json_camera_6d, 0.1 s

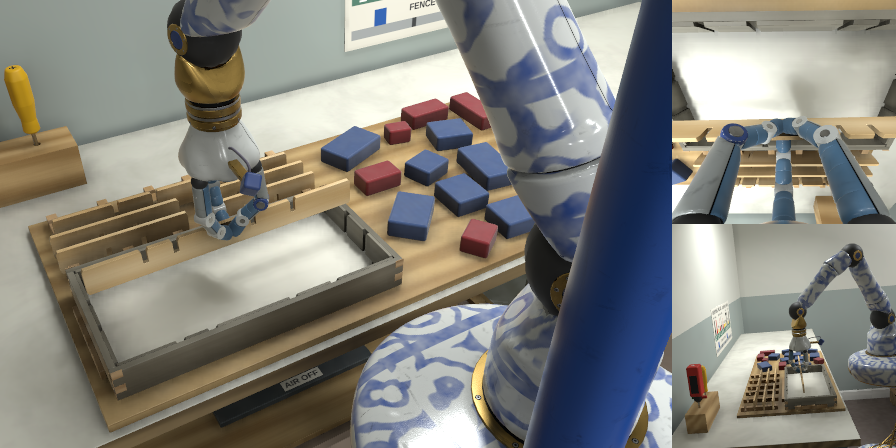R -133 4 870, 0 80 60, -100 0 0, 0, tips 0 -7 144, 5 1 145, -11 5 146. Base. Camera 1427, 0 -80 -60
{"arm": {"position": [-0.133, 0.004, 0.870], "rotation": [-0.001, 0.604, -0.797, -1.000, -0.001, 0.001], "gripper": 0.000, "thumb": [0.000, -0.007, 0.144], "index": [0.005, 0.001, 0.145], "middle": [-0.011, 0.005, 0.146]}, "base": [0.000, 0.000, 0.000]}

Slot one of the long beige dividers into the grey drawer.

{"arm": {"position": [-0.134, 0.006, 0.871], "rotation": [-0.006, 0.612, -0.791, -1.000, -0.016, -0.005], "gripper": 0.029, "thumb": [0.000, 0.015, 0.128], "index": [-0.024, -0.015, 0.117], "middle": [0.021, -0.013, 0.119]}, "base": [0.000, 0.000, 0.000]}
